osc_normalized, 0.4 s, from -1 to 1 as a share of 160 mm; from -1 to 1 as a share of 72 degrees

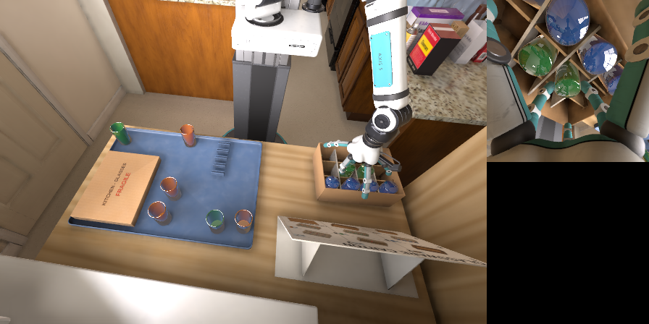R 510 379 894, 0 0 -100, -11 -99 0, 158, tips 0 -118 127, 111 -36 129, 18 24 153, -69 95 129, -31 -9 153. Base. Camera 986 47 1552, -56 -6 -83, -14 99 2

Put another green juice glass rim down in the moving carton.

[0.002, 0.003, -0.010, 0.000, 0.000, 0.000, -1.00, 0.000, 0.000, 0.000, 0.000, 0.000, 0.000, 0.021, 0.022, 0.004, 0.000, 0.000, 0.000, -0.027, -0.014, 0.004, 0.000, 0.000, 0.000]
